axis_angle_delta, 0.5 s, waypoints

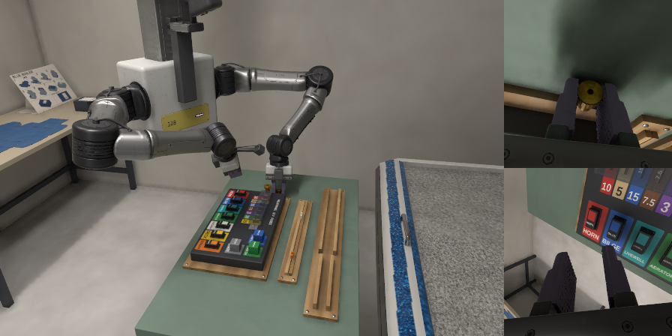R 378 -39 176, -27 53 -81, 72 -45 -53, 30. L 389 167 10, 13 -16 -98, 79 61 0, 22. Base. Camera 1185 -758 705, -64 63 -44, 71 70 -2

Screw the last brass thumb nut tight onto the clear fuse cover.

right position: 0.0 0.0 0.0
left position: 0.7 2.4 4.1; rotation: 0.00 0.04 1.00 8.1; gripper: 0.0
